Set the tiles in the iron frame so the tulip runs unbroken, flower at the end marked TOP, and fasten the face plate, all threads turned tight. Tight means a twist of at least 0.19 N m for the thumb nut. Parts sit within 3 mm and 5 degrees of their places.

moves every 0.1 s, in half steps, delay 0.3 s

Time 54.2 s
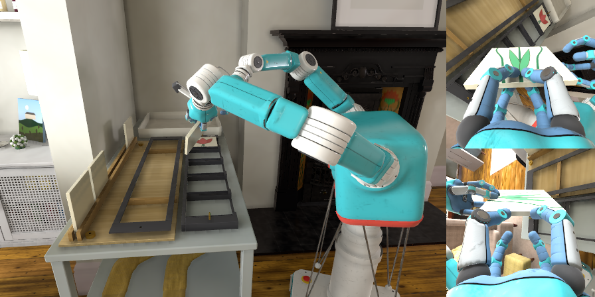C521 R496552489446560441549580535042t500473623i527500623m500528623r472500623e583525558 L483557461487563576480423560011t500511622i511500622m500486623r487500623e547544376

Lt499477484i465497467m498540456r540498457
Lt499477484i465497467m498540456r540498457
L500500496t499477484i465497467m498540456r540498457
L502500496t499477484i465497467m498540456r540498457 B500500500
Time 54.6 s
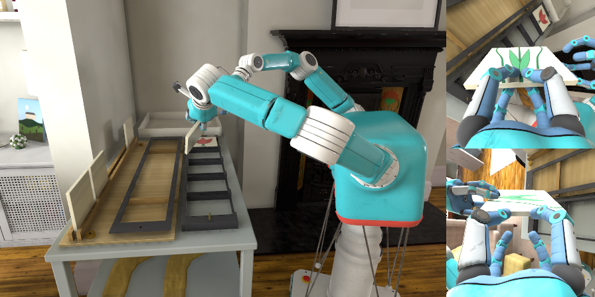C521 R496552490445560441549580535042t500473623i527500623m500528623r472500623e583525558 L482557462487563577481423561011t500511622i511500622m500486623r487500623e546544377

R493508495498500499500 Lt499477484i465497468m498540456r540498457
R485514494496500500500 Lt499477484i465497468m498540456r540498457
R486516483496498500500 L504498491t499477484i465497468m498540456r541498456
R484516478497498501500 L504496491t499477484i465497468m498540456r541498457
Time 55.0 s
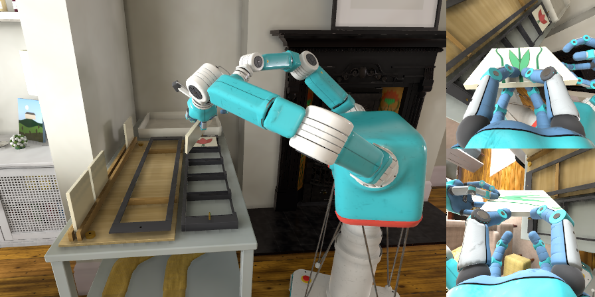C521 R495552491445560442549580535042t500473623i527500623m500528623r472500623e583525558 L482557463488563577481423561011t500511622i511500622m500486623r487500623e545544377

R478524481497500501500 Lt499477484i465497468m498540456r540498457
R478520481t500504500i496500500m500497500r504500500 Lt499477484i465497468m497540456r540498457
R486514483t500505500i495500500m500496500 Lt499477484i465497468m497540456r540498457
R490508487t500505500i495500500r505500500 L503498499t499477485i465497468m497540456r541498457
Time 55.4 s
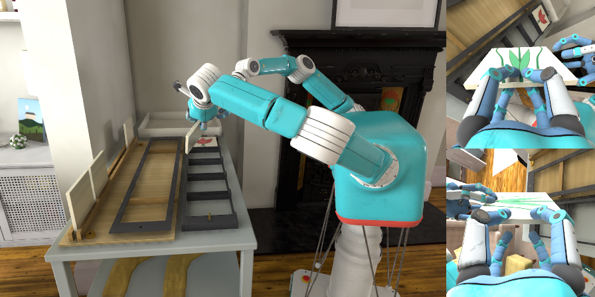C521 R492556488446558439549581533042t500473623i527500623m500528623r472500623e580528557 L482557461488563577481423560011t500511622i511500622m500486623r487500623e546544377

R493506495t500505500i495500500m500496501r505500500 L499500502t499477485i465497468m497540456r540498457
R496504498t500505500i495500500m500496500r505500500 Lt499477484i465497468m497540456r541498456
Rt500505500i495500500m500496500r505500500 Lt499477484i465497468m497540456r541498456
Rt500505500i494500500m500495500r505500500 Lt499477484i465497468m497540455r541498456
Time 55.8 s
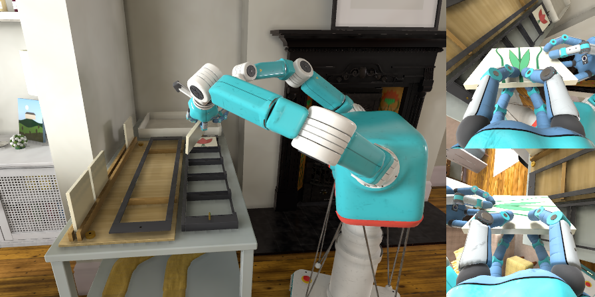C521 R489559485445557439549581532033t500478623i523500623m500524623r476500623e577532554 L483557461487563577481423560011t500511622i511500622m500486623r487500623e546544376

Rt500505500i494500500m500495500r505500500 Lt499477484i466497468m497540455r540497457
Rt500501500i494500500m500495500r505500500 Lt499477484i466497468m497540455r540497458
Ri494500499m500495500r505500500 Lt499477484i466497468m497540455r540497458
Rt500499499i499500499m500495500r505500500 Lt499477484i466497468m497540455r540497458
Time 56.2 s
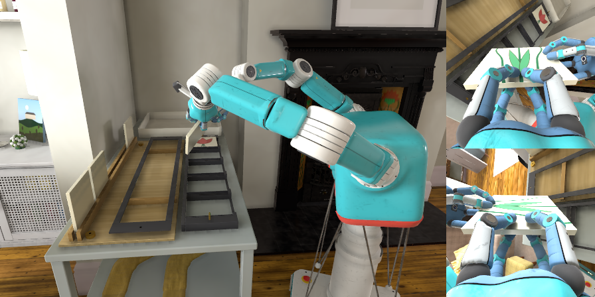C521 R489559485445557439549581532023t500483624i517500624m500520623r482500623e577532554 L483557462487563577481423561011t500511622i511500622m500486623r487500623e546544377

Rm500495500r501500500 L502498496t499477484i466497468m497540455r540497458
Rt500507497i489500495m500491496r509500495 Lt499477485i466497469m497540456r540497458
Rt500520489i471500482m500475483r526500482 Lt499477484i466497469m497540455r541497456
Rt500528481i461500467m500464468r537500468 Lt499477484i466497469m497540455r540497457
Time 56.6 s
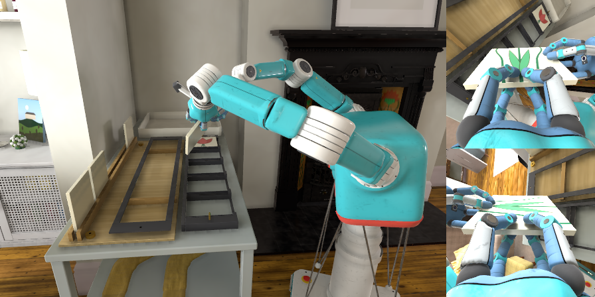C521 R489559485445557439549581533018t500483623i515500624m500515624r486500624e577532554 L483557461487563576481423561011t500511622i511500622m500486623r487500623e546544377

R497500497t500522486i467500475m500470476r531500476 Lt499477484i466497469m497540455r540497458
R495502496t500520487 Lt499477484i466497469m497540455r540497458
R495502496 Lt499478484i466497469m497540455r540497458
Rt500523484i464500470m500467472r534500472 Lt499478484i466496469m497540455r540497456
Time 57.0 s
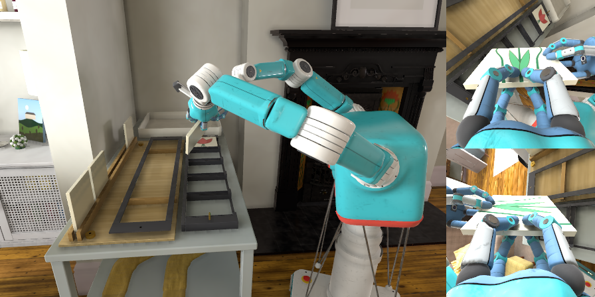C521 R489559485445557439549581533011t500487622i513500623m500512622r488500622e577532554 L483557462488563577481423561011t500511622i511500622m500486623r487500623e546544377

Rt500526481i462500465m500464467r536500467 Lt499478484i466496469m497540455r541497455
Rt500528478i459500460m500462462r539500462 Lt499478484i466496469m497540455r540497457
L502500496500500500500t499483489i472498479m498535469r534498471
Lt500494497i489499494m499514492r514499492
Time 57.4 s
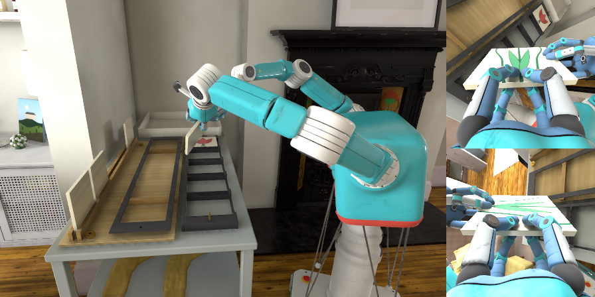C521 R489559485446557439549581533011t500487622i513500623m500512622r488500622e577533553 L483557461487563576481423561011t500511622i511500622m500486622r487500623e546544377

Rr538501463 L502500496502502501500t500501500i501500500m500499500r499500500
Rt500525481i461501464m500464466r537501467 Lt500502500i502500500m500498500r498500500
Rt500521486i466501472m500469474r531501475 L502500495503500499500t500503500i503500500m500497500r497500500
Rt500519487i467501474m500470476r530501477 L504492486501498498500t500504500i504500500m500497500r497500500
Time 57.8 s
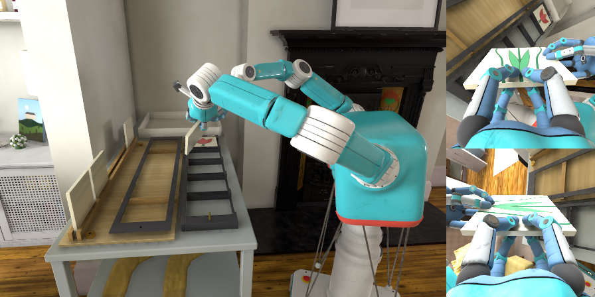C521 R489560485446558439549581533011t500488622i512500623m500512622r488500622e577533553 L483557461487564576481423561012t500512622i511500622m500486623r486500623e546544377

Ri467501474r530501477 L505484474t500514500i514500500m500488499r488500499
Rt500520487i467501474r530501477 L506474461t500514500r488500499
Ri467501475r530501477 L508470456t500509501m500492500r491500500
Ri467502474r530502477e501500538 L507480470
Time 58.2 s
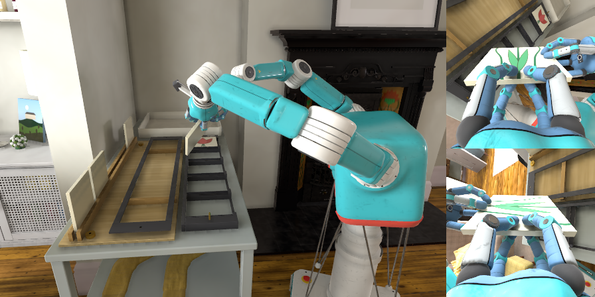C521 R489560485446558439549581533011t500487622i513500623m500512622r488500622e577533553 L483556460487563577480423560021t500516622i516500622m500481623r482500623e547544376

Ri467502474r530502477e494512548 L501494487i502500501r499500501
Ri467502474r530502477e491518551
Ri467502474r530502477e492518549
R501496494i467502474r530502477e490522548
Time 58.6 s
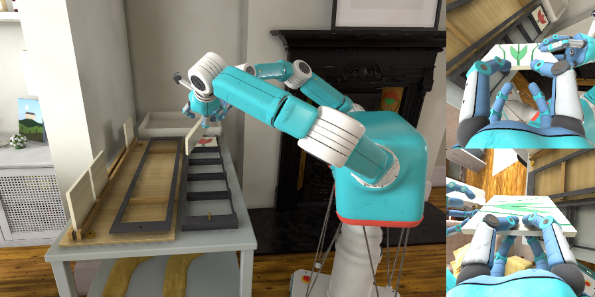C521 R489560484446558439549581533011t500487622i513500623m500512622r488500622e576533554 L484550453487563577480423560042t500528623i527500623m500472623r472500623e549544374

Ri467502474r530502477e488528547
Ri467502474r530502477e489530545
Ri467502474m499470477r530502477e488532543
Ri467502474m499470477r530502477e489534541 L502500496
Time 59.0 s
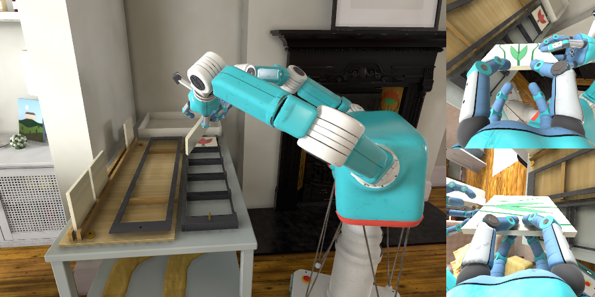C521 R489560484446558439549581533011t500487622i512500623m500512622r488500622e573539557 L484550453487563577480423560042t500528624i528500623m500472623r472500624e549543374

R500512504505500504500i467502474m499470477r530502477e494528548 L507498484496496498500
R503532514515502506500t500521486i466502473m499469476r531503476e501516553 L512496464490488493500
R507556523526506511500t500524483i463502468m499466471r534502471e508498556 L519508456481478488500
R511578531536508513500t500522485i465503471m499469474r532503474e516486557 L525528458471468481500
